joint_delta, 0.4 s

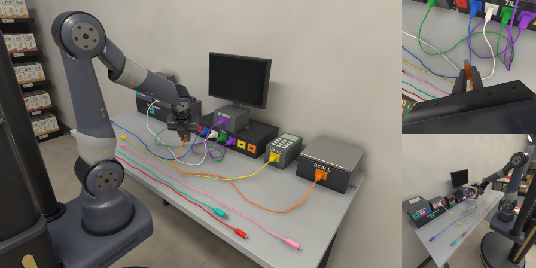R joints 9 8 115 31 42 -65, 427 21 106, 38 29 -88, 59 -81 -1, 15. Torso joints 437. Base. Camera -187 -618 551, 67 60 -44, 67 -74 0

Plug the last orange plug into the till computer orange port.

R620533432453503606485 B500500500
